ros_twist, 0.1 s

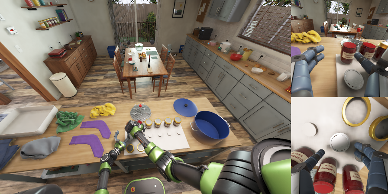R 510 -1 934, -1 0 -100, -51 86 1, 76, tips 0 -47 145, 12 46 147, -12 46 147. L 516 150 979, 98 -13 -14, -13 -99 0, 76, tips 0 47 145, 12 -46 146, -12 -46 146. Base. Camera 113 -10 1834, 70 -8 -71, -11 -99 0

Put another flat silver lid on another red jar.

right_twist: {linear: {x: -0.011, y: -0.003, z: -0.049}, angular: {x: 0.00, y: 0.00, z: 0.00}}
right_gripper: {position: 0.076}
right_thumb: {thumb_x: 0.000, thumb_y: 0.000, thumb_z: 0.000}
right_index: {index_x: 0.000, index_y: 0.000, index_z: 0.000}
right_middle: {middle_x: 0.000, middle_y: 0.000, middle_z: 0.000}
left_twist: {linear: {x: 0.001, y: 0.004, z: -0.001}, angular: {x: 0.00, y: 0.00, z: 0.00}}
left_gripper: {position: 0.077}
left_thumb: {thumb_x: 0.000, thumb_y: 0.000, thumb_z: 0.000}
left_index: {index_x: 0.000, index_y: 0.000, index_z: 0.000}
left_middle: {middle_x: 0.000, middle_y: 0.000, middle_z: 0.000}
cmd_vel: {linear: {x: 0.000, y: 0.000}, angular: {z: 0.00}}
